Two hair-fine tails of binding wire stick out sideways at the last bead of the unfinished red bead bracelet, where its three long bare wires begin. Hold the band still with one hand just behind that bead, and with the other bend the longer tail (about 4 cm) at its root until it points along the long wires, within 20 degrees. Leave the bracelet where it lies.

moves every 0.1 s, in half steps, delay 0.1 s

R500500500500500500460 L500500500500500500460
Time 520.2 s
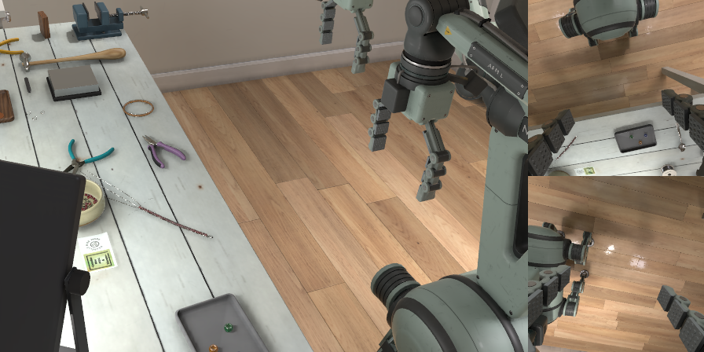C536 R548632538500600500460500592116e606586598 L561631445500600500540500408116e607585375

R495500497500504500460 L496500502501496498460
R487502494500510500460 L488500504502490497460
R472504487500524500460 L473504509505480492460
R458508481500538500460 L459510517510468485460
R443512474500548500460 L445516524512458481460
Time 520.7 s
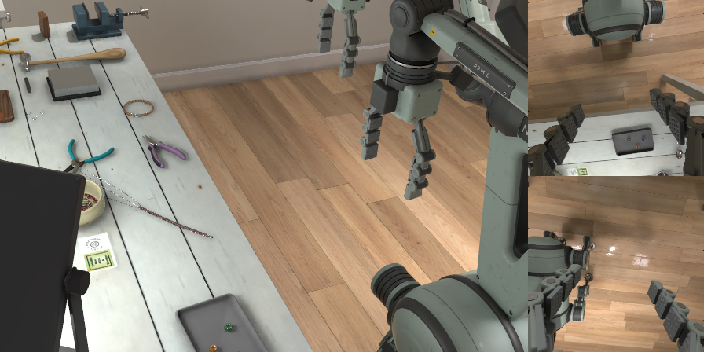C536 R545632536500600500469500595094e605583595 L558631446503600502548501412093e605585377

R434518470499556502460e448470463 L435520528516450479460
R429522467499562502460e432490469 L430522529519446481460
R427526466499564502460e434490466 L429526531522444483473
R428528464499564502473e436490462 L429530531525444487500
R430530465499562502500e435496464 L427532530525444490500
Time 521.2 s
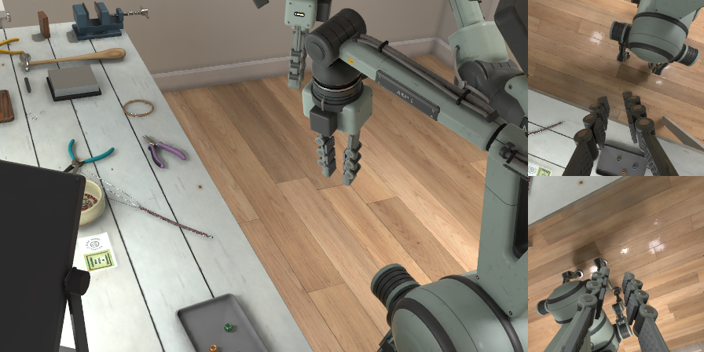C536 R525638527501600501527499596014e590575584 L538637454517595526585499448022e594592385

R429534467499562502500e434504466 L427536530527444491500
R426536468498564503500e434512466 L427536530529444495500
R427536466498564503500e432522469 L425538529529444499500
R430538465499564502500e433524467 L425540529528444501500
R429540467499564502500e435524461 L424542530528444504500
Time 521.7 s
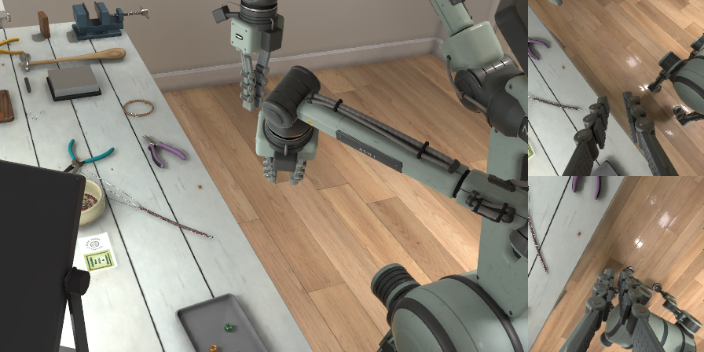C536 R505648518501600501577499564008e571576574 L518648463502584554600500498022e589603384

R427542466499564502500e437528461 L425544529529444506500
R427544466498564503500e436538462 L425544529530444509500
R428546469498562503500e440540460 L424546528528444513500
R428548469499562502500e443540455 L425550526525444516500
R427548466499564502500e448534444 L426550527524444518500e492474528
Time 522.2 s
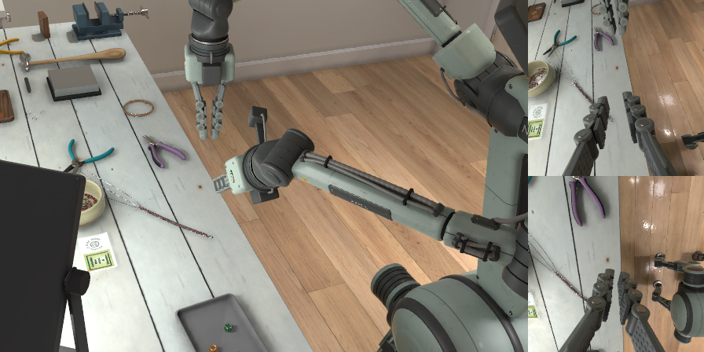C536 R485660509501600500600499510008e553584562 L497660471464567565588499548022e587611380

R430548468501562503500e454528438 L431548530523446519500e484436570
R436546470500556504500e459530441 L438544527519450519500
R445538475498548503500e466536457 L446536518514458518500
R455532481499538502500e472536466 L454528509509466515500e482450630
R468522487499528502500 L466520502504474512500e487480596
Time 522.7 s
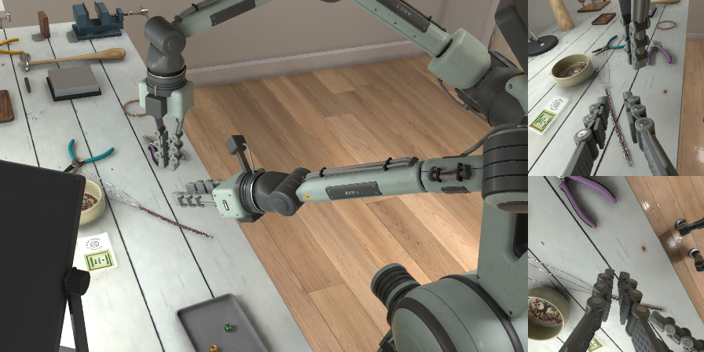C536 R468672501501600500591499459008e540594546 L480673478429547552559499581022e582598402

R480514490501518503500 L478514501502482508500e492492561
R489506495501508503500 L490506501501490506500
R496500500499504502500 L497502501
R500500500
hold
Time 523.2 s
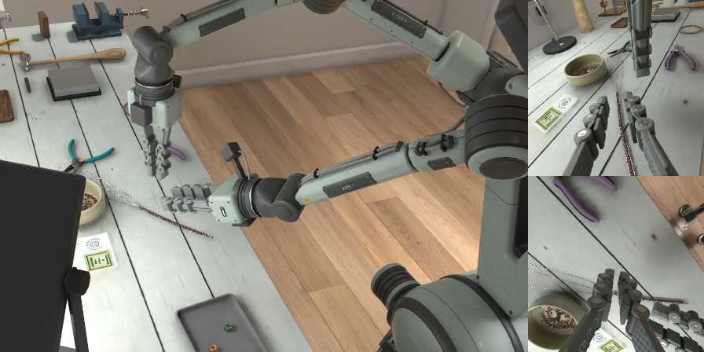C536 R465675499500600500586500448008e537598541 L476675478421542545549500587022e580596416

hold
L495504504
R498504499 L486508508
R497508498 L475514513e486532503
R497512498 L465520518500500500493e482546503
R498514496500502500500 L464524520e479554503
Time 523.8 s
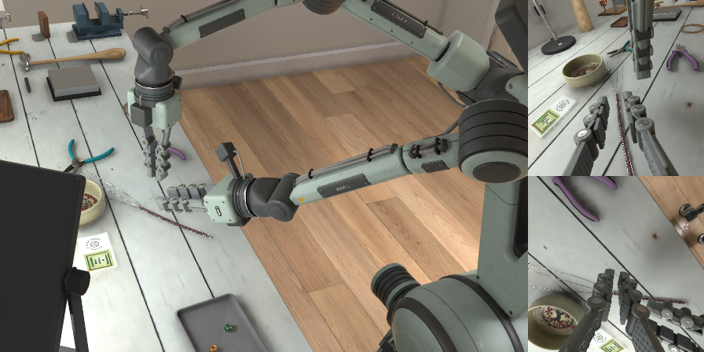C536 R464676499500600500586500448008e537599541 L473677480421542545549500587022e578599417

R498514496 L469524516e483548504
R498514496 L476524511e487542506
R497512498 L483522508e489534507
R497510498 L489518507e492526505
R499506497500502500500 L492514505
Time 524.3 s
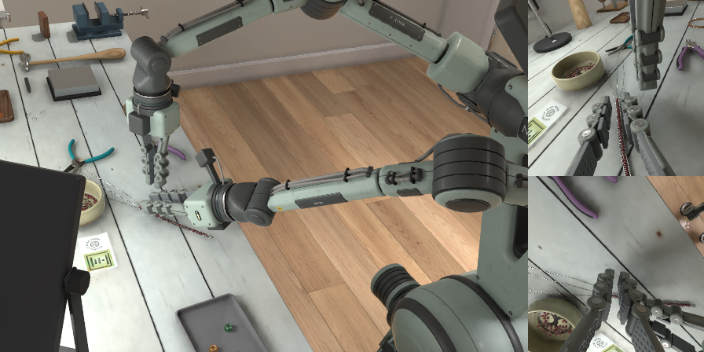C536 R464679498500600500585500448008e536600540 L465684484421542545549500587015e574612418

R499506497 L496510502
L497506501
hold
hold
L500502500500500500485
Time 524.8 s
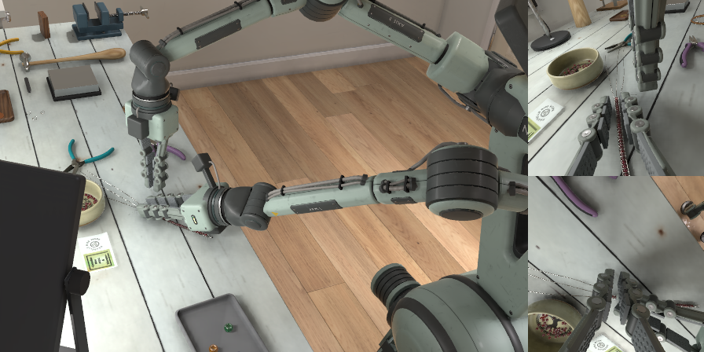C536 R463681498500600500585500447008e535601539 L464686484421542545549500587015e573615419

hold
hold
hold
hold
hold
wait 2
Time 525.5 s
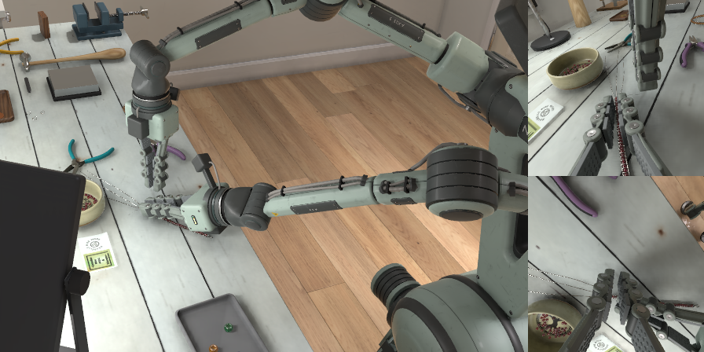C536 R463681498500600500585500447008e535601539 L464686484421542545549500587006e573615419

hold
hold
R498506499 L502498501
R498510496 L502496501
R498516496e494514501 L500494500
R498518496e495516504 L498494499
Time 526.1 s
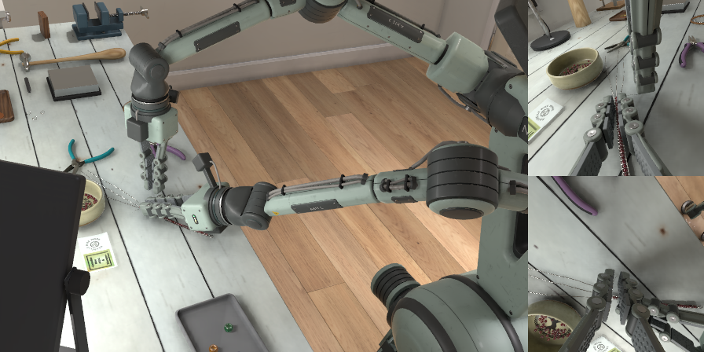C536 R463682497500600500585500447008e535602538 L464686484421542545549500587006e573615419

R499520497
R499516497
R500510500
R500506500
hold
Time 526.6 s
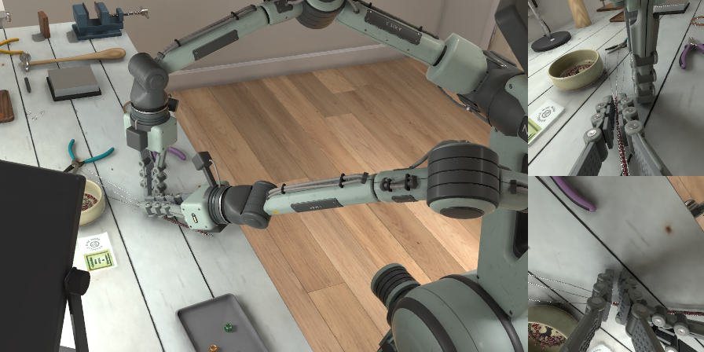C536 R463686497500600500585500447008e534605539 L464685484421542545549500587006e573614419

R500502500500500500492
hold
hold
hold
hold
hold
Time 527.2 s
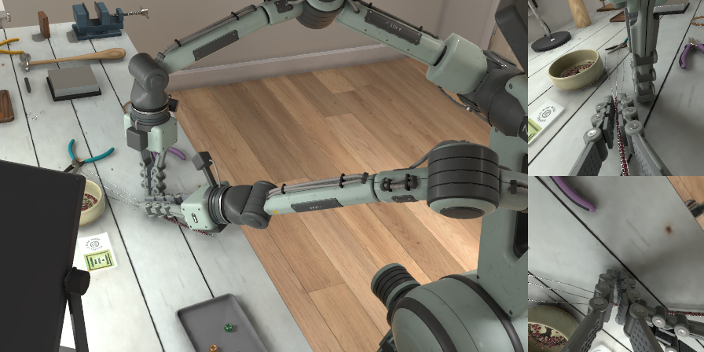C536 R463686497500600500585500447000e534605539 L464685484421542545549500587006e573614419

hold
hold
hold
hold
R500500500502496501500 L500502500
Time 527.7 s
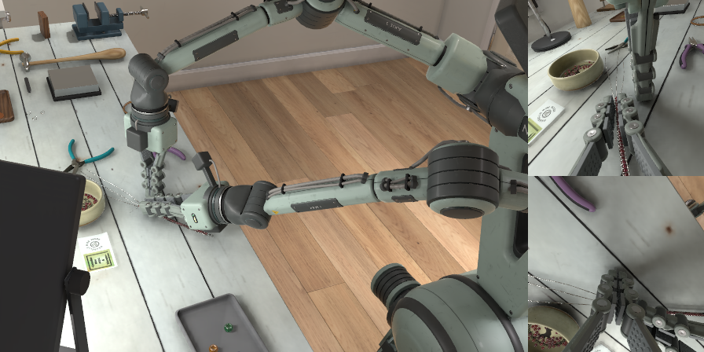C536 R463686497500600500585500447000e534605539 L464685484421542545549500587006e573614419

R497500501502490504500
R494498501502482504500 L500504500
R492498505502476504500
R491498504501470506500 L502504501
R491496504501466506500
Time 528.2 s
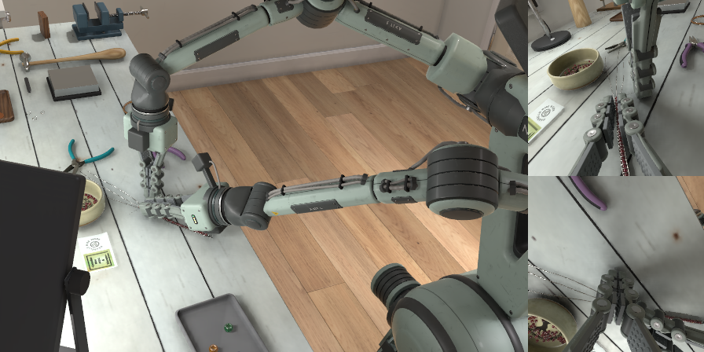C536 R462686497498600502591503458000e534604539 L464686484421542545549500587006e573615419

R489496503501464506500 L500502500
R487498501504462505500
R487500501504462505500
R488500500502464504500
R490500501501464503500
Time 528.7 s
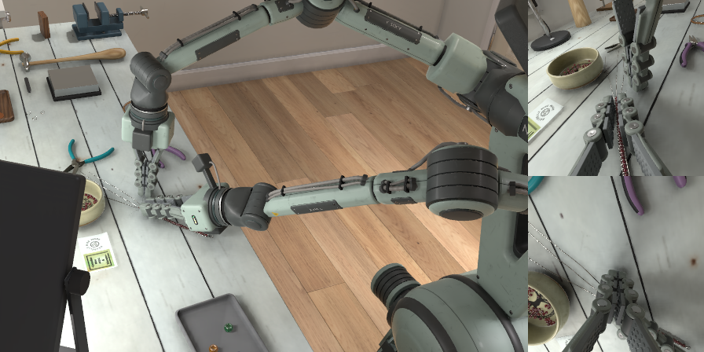C536 R459685498492600502599508488000e534605540 L464686484421542545549500587006e573615419

R488500500501464506500
R488500500501464506500
R489500498502464504500
R488500497502464504500
R488498497501464506500
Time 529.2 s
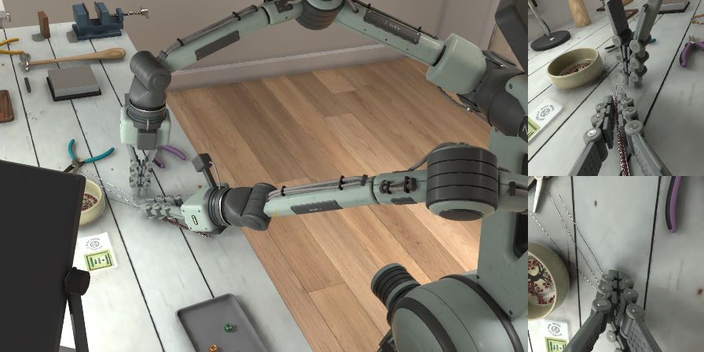C536 R456685498488599500596512526000e534606541 L464686484421542545549500587006e573615419

R489498495501464506500
R489500495503464507500
R490500494503464507500
R492500495501464506500
R492500495501464506500
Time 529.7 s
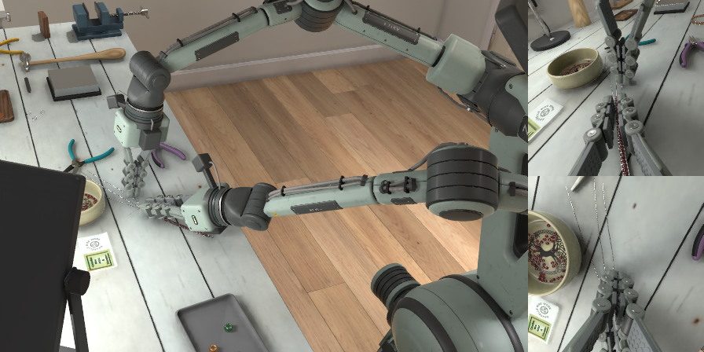C536 R452685496483598497580516558000e534608542 L464686484421542545549500587006e573615419

R491500492501464506500e500500500
R491498492501464506500e501496498
R494498491501466506500e502498501
R494500494501476506500e501500503
R498500496501486503510e501500503
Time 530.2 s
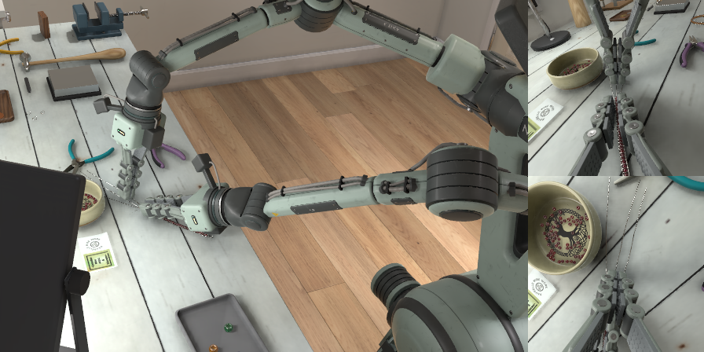C536 R451685494480598492558518580000e534608543 L464686484421542545549500587006e573615419

R498500499499494502503
R498502499500498500500
R500502500
R501500498500500500500
R500500500
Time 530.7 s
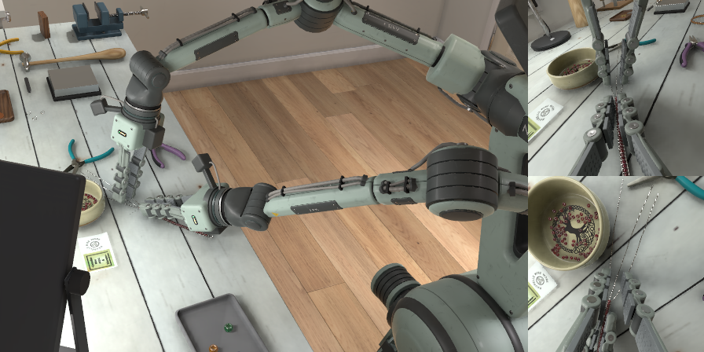C536 R450685494479597491549519585014e534608543 L464686484421542545549500587006e573615419

hold
hold
hold
R502496501
R502490501 L500500500500500500512
R500484504
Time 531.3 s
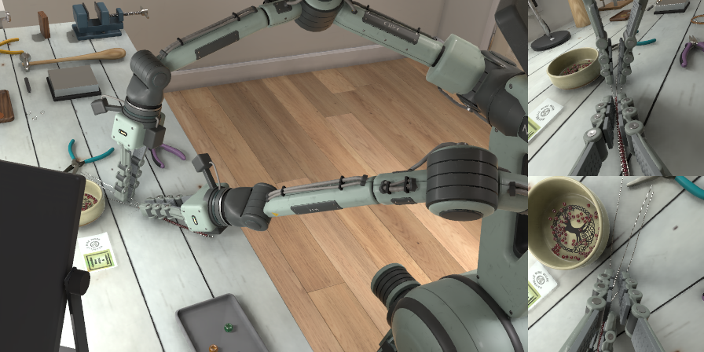C536 R450684494479597491549519585008e534608544 L464686484421542545549500587006e573615419

R499478506
R496474510
R493472512
R494472510
R499470506500500500540
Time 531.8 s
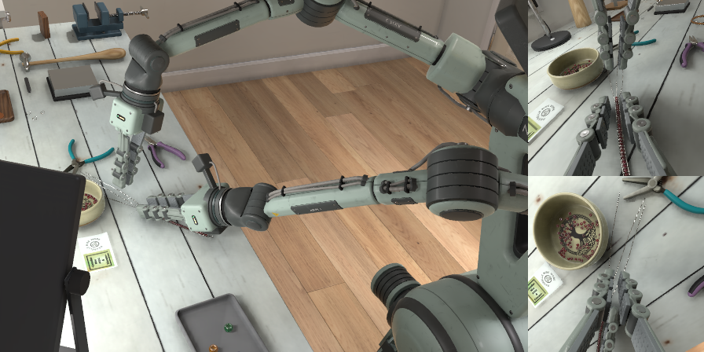C536 R449678496479597490549519585008e535606544 L464686484421542545549500587018e573615419

R501468503500500500540
R501468503500500500540
R501468503500500500540 L502496501
R501468503500500500540 L503488499
R501468503500500500540 L505474496
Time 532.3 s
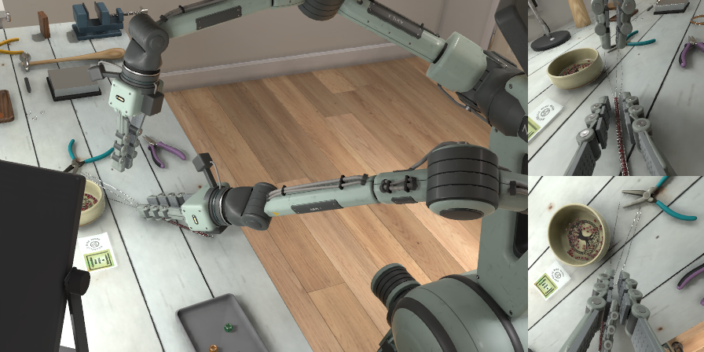C536 R449669497479597490549519585008e536603545 L464686484421542545549500587018e573615419

R501472503500500500540 L511462493500500500532
R501478503500500500534 L522456488
R499482502 L528454482
R500488500 L538454477
R500494500 L545458474
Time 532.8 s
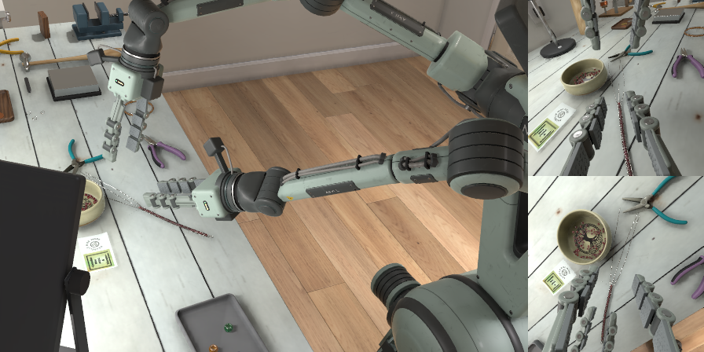C536 R449662498479597490549519585050e537600545 L470675481421542545549500587036e577604416

L539468479
L525482487
L510494495
R500500500
L500500500
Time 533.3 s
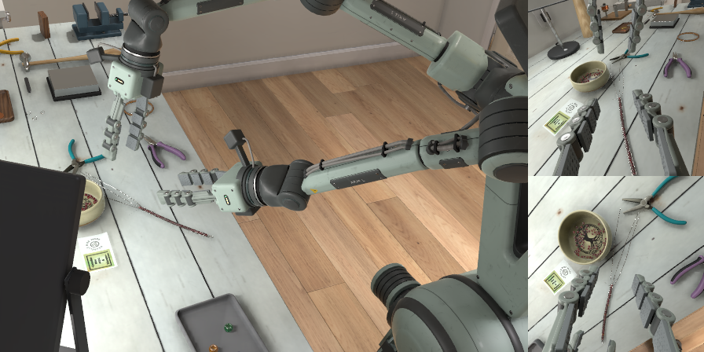C536 R449662498479597490549519585050e537600545 L477669477421542545549500587050e582593411

hold
hold
hold
hold
hold
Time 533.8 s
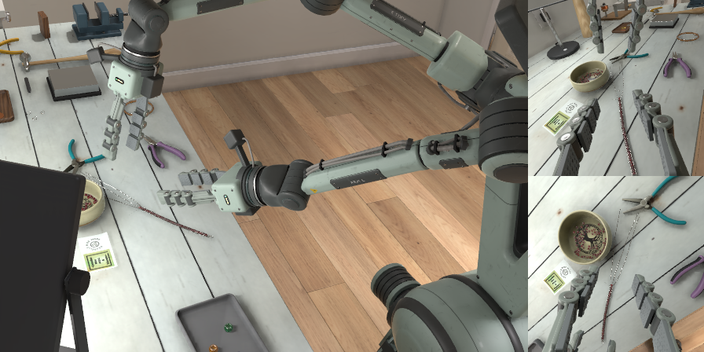C536 R449662498479597490549519585050e537600545 L477669477421542545549500587050e582593411

hold
hold
hold
hold
hold
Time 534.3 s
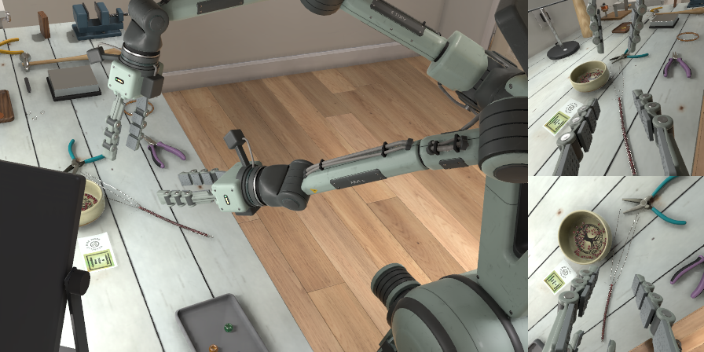C536 R449662498479597490549519585050e537600545 L477669477421542545549500587050e582593411

done
